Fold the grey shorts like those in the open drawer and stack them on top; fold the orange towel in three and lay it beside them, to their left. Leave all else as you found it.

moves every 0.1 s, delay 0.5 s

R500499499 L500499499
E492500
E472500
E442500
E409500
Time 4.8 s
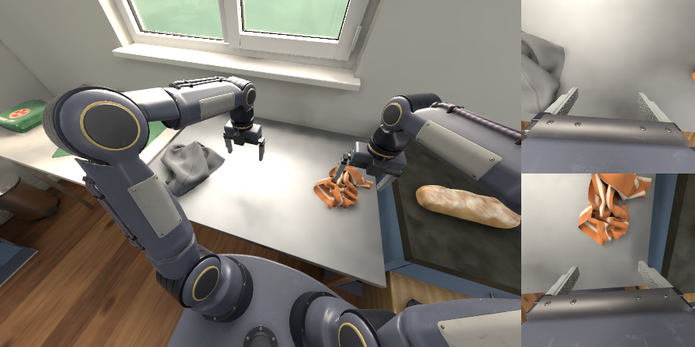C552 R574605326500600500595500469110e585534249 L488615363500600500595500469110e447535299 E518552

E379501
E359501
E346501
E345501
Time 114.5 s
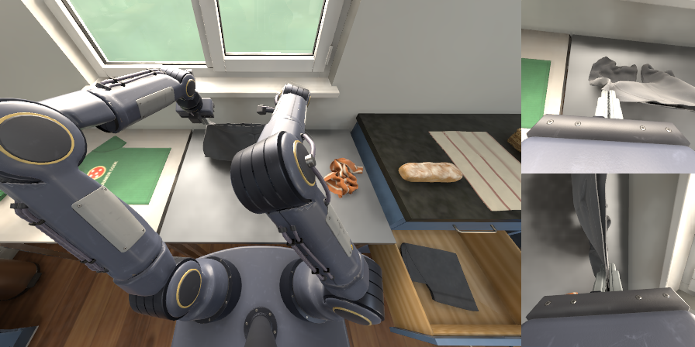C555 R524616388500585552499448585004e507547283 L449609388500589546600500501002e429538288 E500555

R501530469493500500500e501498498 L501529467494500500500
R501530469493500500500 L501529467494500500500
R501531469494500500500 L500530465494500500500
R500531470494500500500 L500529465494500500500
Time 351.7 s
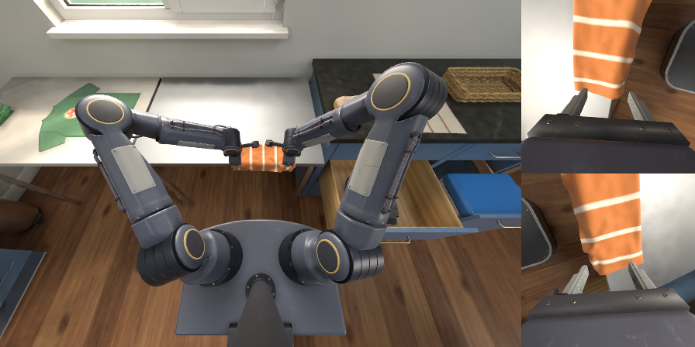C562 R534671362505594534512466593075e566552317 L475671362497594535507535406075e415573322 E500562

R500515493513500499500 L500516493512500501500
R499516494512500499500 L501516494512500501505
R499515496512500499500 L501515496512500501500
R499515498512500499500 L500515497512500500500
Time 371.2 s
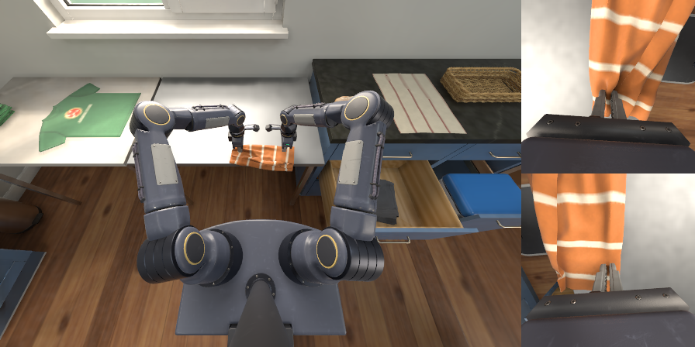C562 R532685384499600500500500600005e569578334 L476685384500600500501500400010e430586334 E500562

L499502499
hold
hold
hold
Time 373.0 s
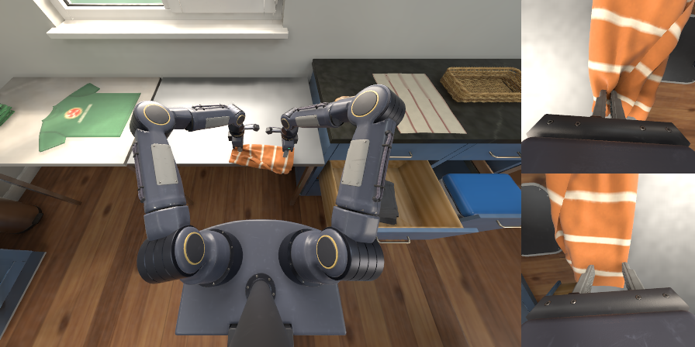C562 R533682379500600504500496600050e569571330 L476685384500600500501500400007e430587334 E500562

hold
hold
hold
hold
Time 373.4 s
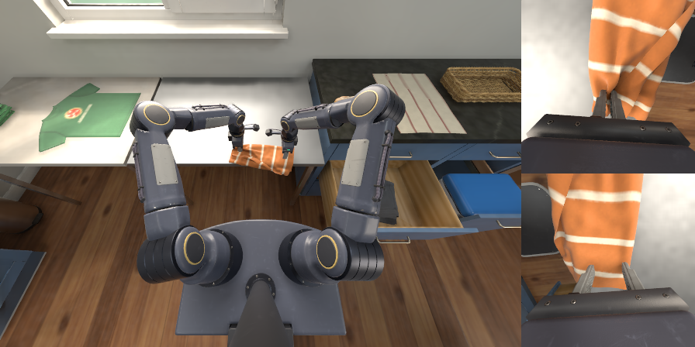C562 R533684378500600505500495600050e569572331 L476685384500600500501500400007e430587334 E500562

R500501501501500500494
R500501502501500500490
R500501502500500500490
R500501502500500500490
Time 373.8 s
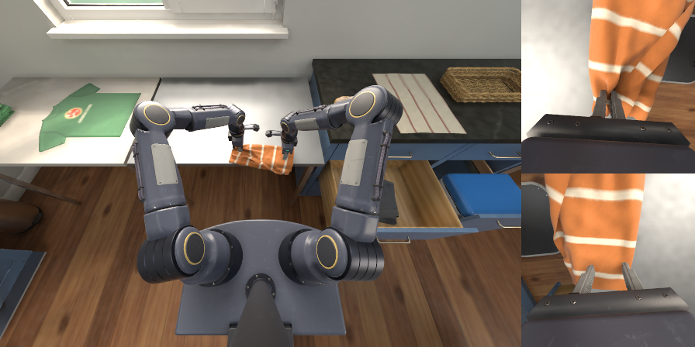C562 R533685378500600505500495600050e569572331 L476685384500600500501500400007e430587334 E500562

R500501502
R500501502500500500490
R500501502500500500490
R501501502501500500490
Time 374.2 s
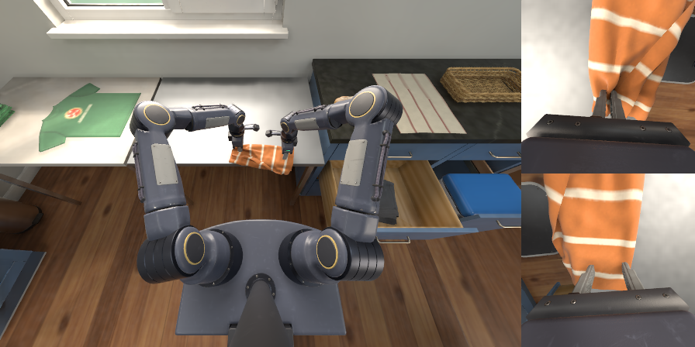C562 R532685379500600505500495600050e569573331 L476685384500600500501500400007e430587334 E500562

R500500502501500500490
R500500502500500500490
R500501502500500500490
R500500502
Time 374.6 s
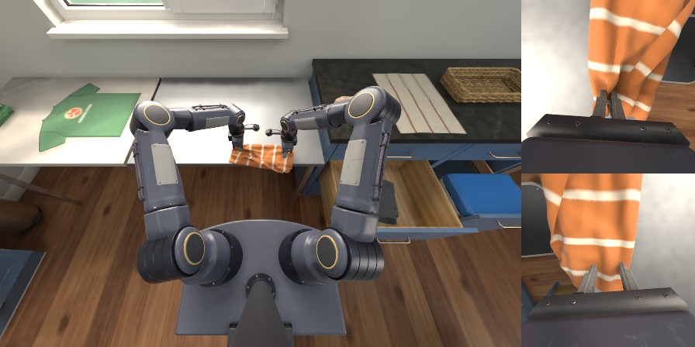C562 R532685380500600505500495600040e569573332 L476685384500600500501500400007e430587334 E500562

R500500502
R500501501500500500490
R500500502500500500490
R500501501500500500494
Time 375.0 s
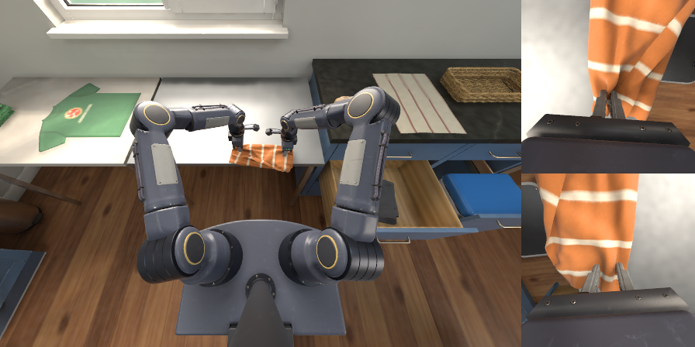C562 R532685381500600505500495600030e569574332 L476685384500600500501500400007e430587334 E500562

R500501500500500500494
hold
hold
hold
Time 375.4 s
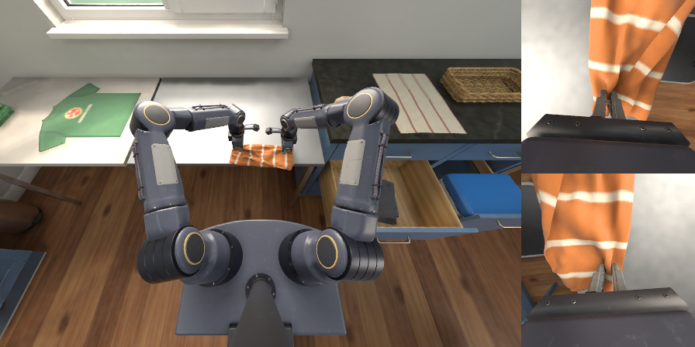C562 R532685382500600505500495600011e569574332 L476685384500600500501500400007e430587334 E500562

R500501499500500500490
hold
R500496499 L499497499
R500490499499500500500 L499491499
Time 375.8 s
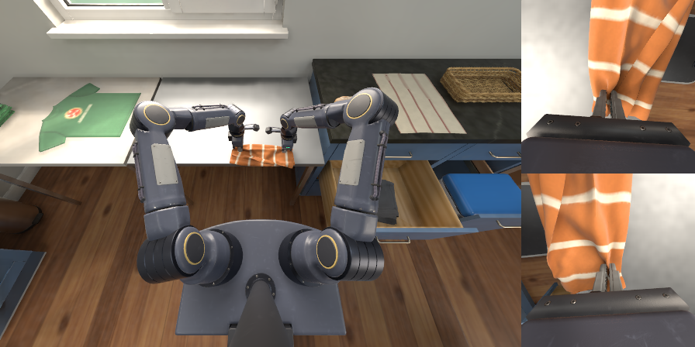C562 R532685383500600505500495600005e568575332 L476685384500600500501500400007e430587334 E500562

R500484499498500500500 L500485498
R500481498 L501481497
R501479498499500500500 L500478497
R500479498498500500500e505495496 L500478497
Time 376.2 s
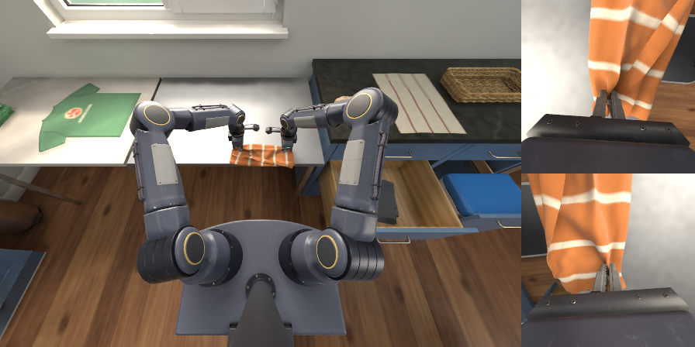C562 R532685383500600505500495600004e568575332 L476685384500600500501500400007e430587334 E500562

R500478498 L500477497
R501476498499500500500 L500476496
R500473496 L500474494
R500472495499500500500 L500472493
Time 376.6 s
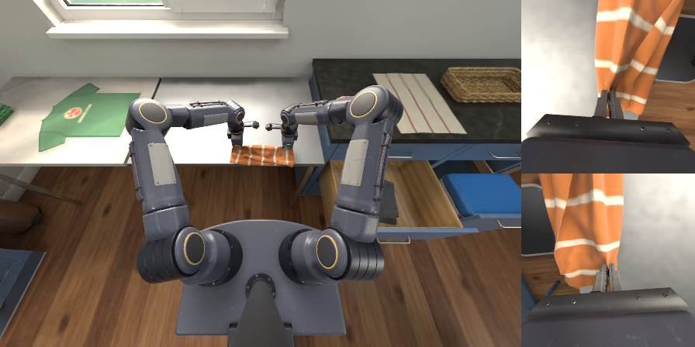C562 R533679382500600503500497600004e569572330 L476679384500600500501500400004e429583333 E500562

R499471494 L500471492
R500472494499500500500 L500472493e495488492
R500471494 L500471493
R500472494 L499472493
